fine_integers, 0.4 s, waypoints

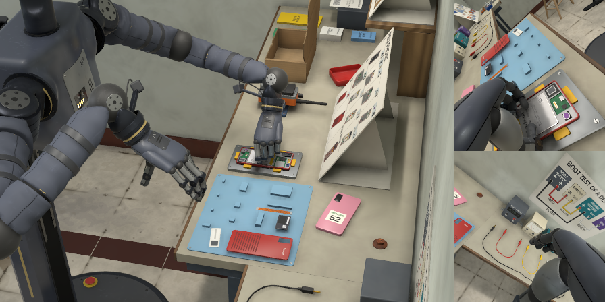R 429 -281 366, 0 0 -100, 100 0 0, 96, tips 15 -12 123, 21 106 124, 4 106 125, -13 107 122, -28 104 102. L 497 273 15, 0 0 -100, 1 100 0, 15, tips 17 -25 106, 17 -67 107, 7 -44 73, -10 -40 65, -21 -39 59. Base. Camera 841 -1369 1339, -21 76 -61, 97 23 -4
42949,-28085,36637,-22216,-22207,14,9600,1493,-1205,12306,2112,10565,12424,394,10633,12532,-1255,10668,12163,-2816,10436,10223,49700,27295,1454,190,31404,47,1518,1693,-2543,10558,1748,-6732,10704,662,-4390,7283,-1006,-4004,6486,-2123,-3896,5890,0,0,0

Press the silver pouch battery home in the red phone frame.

42916,-28199,36665,-22216,-22207,14,9600,1492,-1200,12307,2112,10562,12425,393,10631,12533,-1256,10666,12164,-2816,10434,10224,49700,27295,654,185,31407,45,1752,1695,-2444,10604,1699,-7007,10755,662,-4308,7399,-993,-3973,6599,-2146,-3902,5953,-64,1,-9
